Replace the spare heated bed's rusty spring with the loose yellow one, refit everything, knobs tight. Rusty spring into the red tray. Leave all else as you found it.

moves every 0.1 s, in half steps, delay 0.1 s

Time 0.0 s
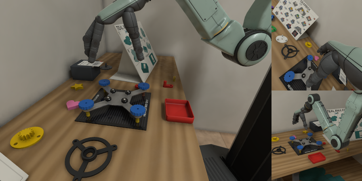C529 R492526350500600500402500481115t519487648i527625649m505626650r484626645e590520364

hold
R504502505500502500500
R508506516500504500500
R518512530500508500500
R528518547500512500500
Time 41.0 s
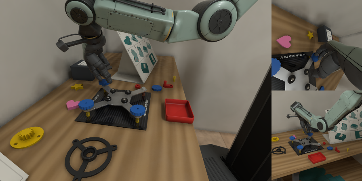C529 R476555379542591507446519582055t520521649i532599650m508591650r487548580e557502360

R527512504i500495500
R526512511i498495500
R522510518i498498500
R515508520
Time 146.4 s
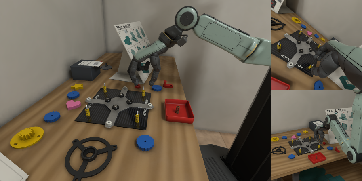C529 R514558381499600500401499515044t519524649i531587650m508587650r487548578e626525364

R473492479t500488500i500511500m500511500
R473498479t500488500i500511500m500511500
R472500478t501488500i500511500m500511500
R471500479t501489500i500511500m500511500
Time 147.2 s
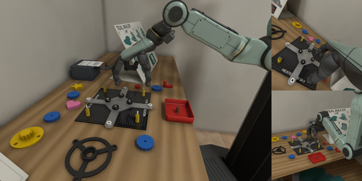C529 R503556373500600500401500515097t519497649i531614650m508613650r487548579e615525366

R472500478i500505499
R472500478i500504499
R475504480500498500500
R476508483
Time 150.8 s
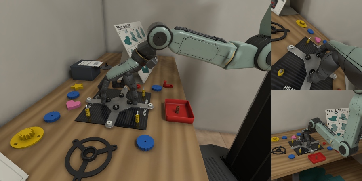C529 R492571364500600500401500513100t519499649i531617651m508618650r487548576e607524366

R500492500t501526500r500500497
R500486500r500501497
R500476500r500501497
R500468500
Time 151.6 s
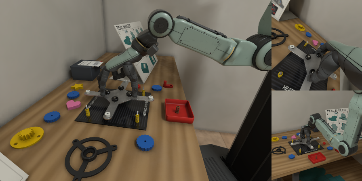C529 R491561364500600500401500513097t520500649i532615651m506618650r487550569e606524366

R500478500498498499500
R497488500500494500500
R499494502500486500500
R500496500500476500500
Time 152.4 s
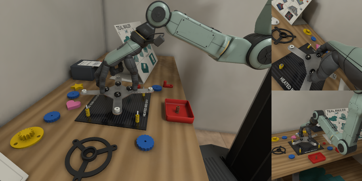C529 R491557364500600500401500485097t520500649i533615651m507618650r487551567e603523367

R500496503500466500500
R502498501500466500500
R500498500500466500500
R500498500498466499500
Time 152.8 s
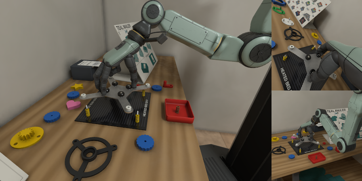C529 R491557364500600500409500459097t519500649i532615651m507618650r487552567e600523369

R500498503498470499500
R500498503500476500500
R500498500500486500500
hold
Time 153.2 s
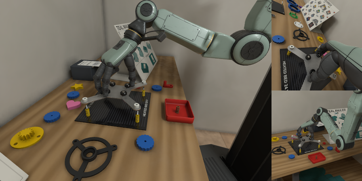C529 R491557365500600500419500441097t519500649i532615651m507618650r487552567e595521371

R500498500t501525500i496490501
hold
hold
hold
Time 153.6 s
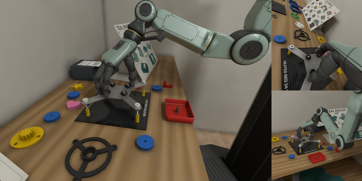C529 R491557365500600500420500440097t519500649i532615651m507618650r487552567e594521371

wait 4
R501502498499498502500
R501506498500498503500t502525501i495490502m503485500
R503510500
R503512500
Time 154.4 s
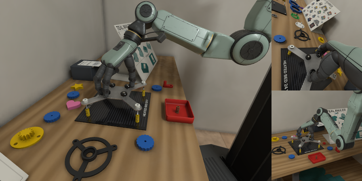C529 R491558364499600500420499440097t519500649i532615651m507618650r487552567e595521371

R501512498
R501510498499500502500
R500508500
R500504500
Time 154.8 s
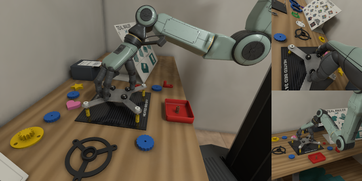C529 R491561364499600500420499440098t520500649i531615651m507618650r487552567e596522371

R500500500
hold
hold
hold
hold
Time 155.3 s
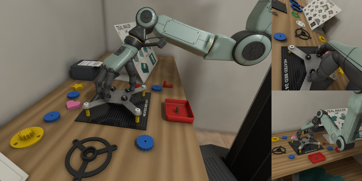C529 R491562364499600500420499440098t520500649i531615651m507618650r487552567e596522371

Ri495489501m504485500
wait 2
R500500500
R500502500
R500506500
R500510500
R500508500501500498500
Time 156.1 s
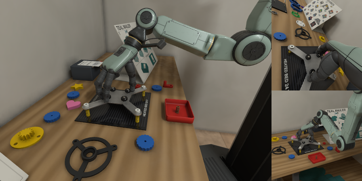C529 R491563364499600500420499440098t520500649i531615651m507618650r487552567e596522370

R500506500
R502504501500500500500
R502504501
Rt500525501m504485500
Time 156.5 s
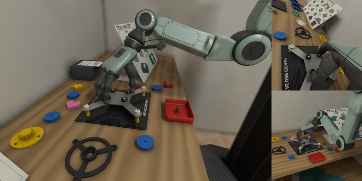C529 R491564364499600500420499440098t520500649i531615651m507618650r487552567e596522370

hold
hold
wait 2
R500502500500498500500t500512501i497495501m502492500
Rt500501500i500499500m500499500
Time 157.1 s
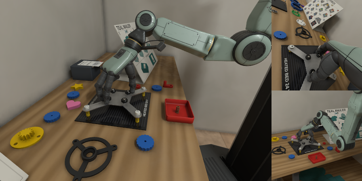C529 R492564364499600500420499440098t520500649i531615651m507618650r487552567e596522370

Rt500499500i500501500m500501500
hold
Rt500500501i499501500m501501500
R500498500t500500501i499501500m501501500
R500490500t500496500i499504500m501505500r500500501
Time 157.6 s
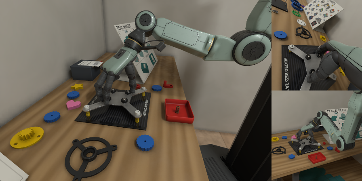C529 R491565364499600500421499439103t520497650i532617651m507620650r487552567e596522371

R500480500t500490498i499506499m501506500r500498505
R500468500i499506499m501505500r500499506
R500460500m501502500r500499506
R500464500500502497500r500499506
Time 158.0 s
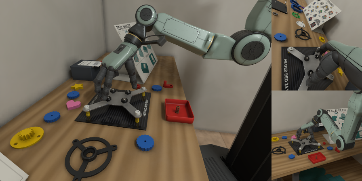C529 R492559364499600500421499439115t520488648i531623650m508626650r487551572e595522371

R500474500r500499505
Rr500498505
R498496499
hold
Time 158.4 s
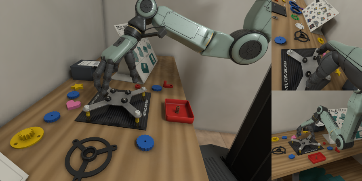C529 R492555364500600500420500440115t520487648i530623650m508626650r487549579e594521371

Ri500503499
R502500501t500506501i500499500m500498500
R504496505500504500500t500509501i500495500m500494500
R510494510500512500500t500511501i500492500m500491500
R523494519500526500500t500511500i501493499m500489500
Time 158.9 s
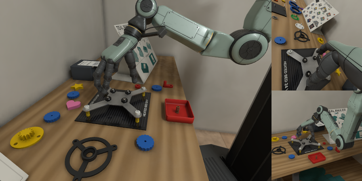C529 R492554365500600500420500441110t520492649i530619651m508624650r487548580e594521371

R536496528500540500500t500511500m500489500
R547496538500554500500t500511500i500495499m500489500
R554498545500566500500t500511500i500493500m500489500
R558500549500570500500t500511500i500491500m500489500
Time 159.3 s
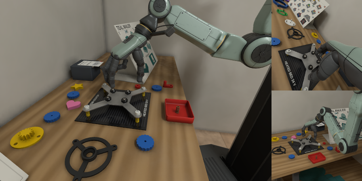C529 R499553371500600499406500466085t520506649i531611650m508610650r487548580e605524369

R560500550503570500500t500503500i500489500m500489500
R560500550503570500500t500502500i500490500m500495500
R560502550501572498500t500502500i500496500m500495500
R560502550501572498500i500496500
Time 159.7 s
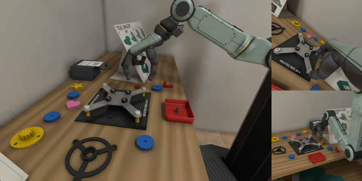C529 R512553382499600499402500519065t520514649i531598650m508598650r487548580e622525365

R558502549501572498500t500499500i500499500m500499500
R554506545502570497500t500505499i500495499m500497499r500500499
R547510538502568497500t500501500i500499500m500499500r500501500
R535522530501562498500t500504500i500498500m500497500
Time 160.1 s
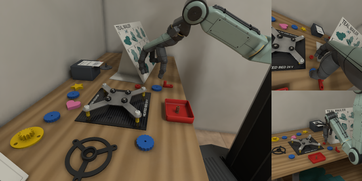C529 R524553393499600499426500568060t520516649i531595650m508595650r487548579e630524364

R524532522501552498500t499500500i500501500m500501500r500500501
R514536512502536497500
R505534503501522498500t500499500m500501500
R501528498501510498500
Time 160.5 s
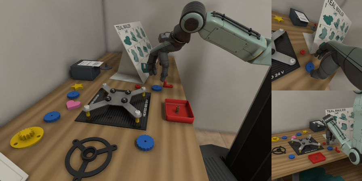C529 R530559398500600500458500591057t519518648i531594650m508594650r487549580e630524365

R501518498
R498508499
hold
R500500500
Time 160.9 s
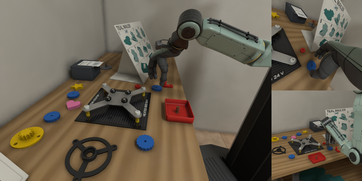C529 R530563398500600500462500592058t520518649i531594650m508595650r487548580e630524365

hold
hold
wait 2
R500506500
R502514501
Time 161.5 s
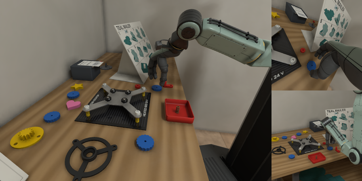C529 R530564398500600500462500592058t520518649i531594650m508595650r487548580e630524365

R500522503
R500528503
R502530501
R502526501
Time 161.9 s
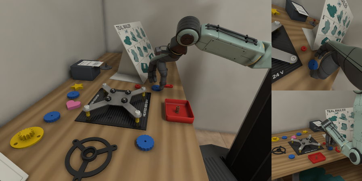C529 R531569398500600500462500592058t520518649i531594650m508595650r487548580e631524365

R500520500
R500512500
R500506500
hold
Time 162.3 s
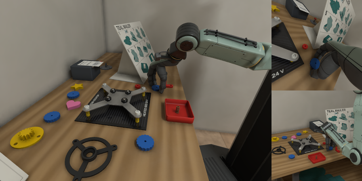C529 R531573398500600500462500592058t520518649i531594650m508594650r487548580e632524365

hold
Rt500504500i500497500m500497500
Rt500505500i500495500m500495500
Rt500505500
Rt500505500i500495500m500495500
Ri500495500m500495500
